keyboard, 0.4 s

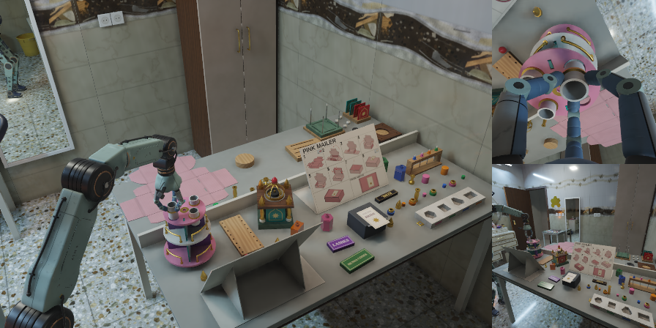R -307 995 1221, -1 100 -1, -80 0 60, 31, tips 0 -23 147, 21 12 146, -21 11 146. Base. Camera 1271, -2 56 83, 100 4 0

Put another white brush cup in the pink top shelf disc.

> f6 x15
